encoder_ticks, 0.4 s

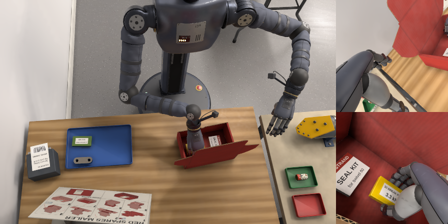R joints 38 15 -62 97 10 -82 59, 524 2 23, -2 2 -100, 100 8 -2, 46, tips 15 15 124, 21 76 125, 4 76 125, -13 76 121, -27 72 109. L joints 7 67 -3 118 75 -52 -4, 504 314 202, 22 -14 -97, -83 49 -26, 96, tips 15 12 123, 21 -106 124, 4 -106 125, -13 -106 122, -28 -104 102. Torso joints 699. Base. Camera 923 -246 1383, -40 9 -91, 14 99 4
2479,2219,1345,3155,2167,1117,2715,46,15,15,124,21,76,125,4,76,125,-13,76,121,-27,72,109,2129,2815,2008,3390,2903,1459,2006,96,15,12,123,21,-106,124,4,-106,125,-13,-106,122,-28,-104,102,699,0,0,2048

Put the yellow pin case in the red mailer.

2474,2218,1343,3146,2162,1128,2716,31,15,21,124,21,73,125,4,74,125,-12,75,121,-27,72,109,2130,2815,2008,3389,2904,1458,2005,96,15,12,123,21,-106,124,4,-106,125,-13,-106,122,-28,-104,103,699,0,0,2048
